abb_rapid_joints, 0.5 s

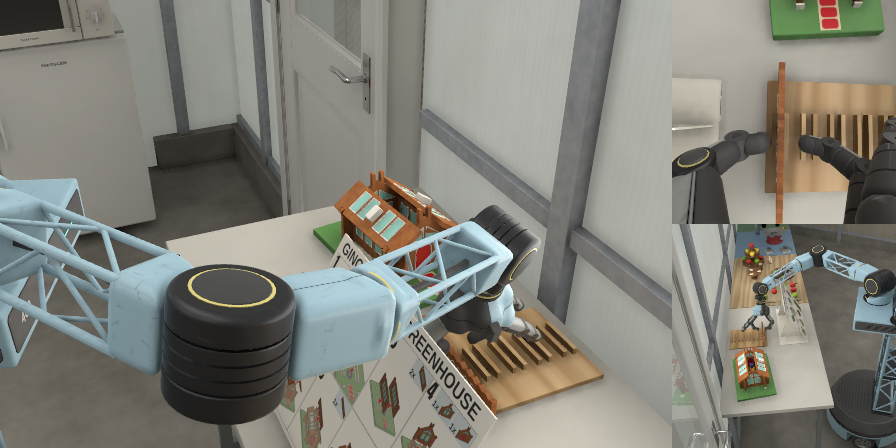R joints 41 90 76 90 110 -64 -157, 767 114 68, -8 37 -93, 95 32 5, 34, tips 0 -29 158, 30 125 157, 0 28 160, -30 125 157. Torso joints 620. Camera 550 -838 879, 2 86 -52, 100 -4 -2
MoveAbsJ [41.3,89.6,76.3,90.5,110.0,-63.8,-156.7], vmax, fine, tool0;
g_MoveTo 33.8;
Set_thumb [0.0,-29.5,157.7];
Set_index [30.3,125.0,156.8];
Set_middle [0.0,27.6,159.8];
Set_ring [-30.3,124.6,156.8];
Set_torso [619.5];

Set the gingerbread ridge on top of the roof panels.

MoveAbsJ [41.0,91.4,74.8,89.6,108.7,-62.6,-157.9], vmax, fine, tool0;
g_MoveTo 18.5;
Set_thumb [0.0,-22.6,157.9];
Set_index [30.3,125.4,156.3];
Set_middle [0.0,18.1,159.8];
Set_ring [-30.3,125.6,157.1];
